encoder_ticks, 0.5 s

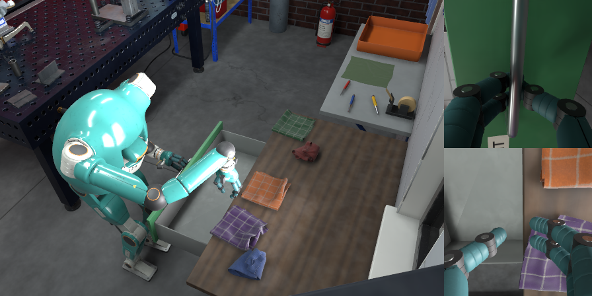R joints 100 24 -52 71 69 -104 62, 562 17 856, 1 0 -100, 100 0 1, 26, tips 0 -22 146, 12 21 147, -12 21 147. L joints -37 -2 -11 117 -14 22 9, 247 209 675, 98 -4 -19, -19 0 -98, 0, tips 0 2 143, 12 -2 144, -12 -2 144. Torso joints 396. Base. Camera 1000 -872 2078, -32 64 -70, 91 42 -4
3182,2318,1462,2852,2837,868,2754,26,0,-22,146,12,21,147,-12,21,147,1627,2029,1919,3383,1890,2297,2152,0,0,2,143,12,-2,144,-12,-2,144,396,0,0,2048

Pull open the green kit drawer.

3182,2319,1461,2852,2837,868,2754,26,0,-22,146,12,21,147,-12,20,147,1621,2031,1919,3382,1892,2304,2152,0,0,10,145,12,-9,146,-12,-9,146,396,0,0,2048
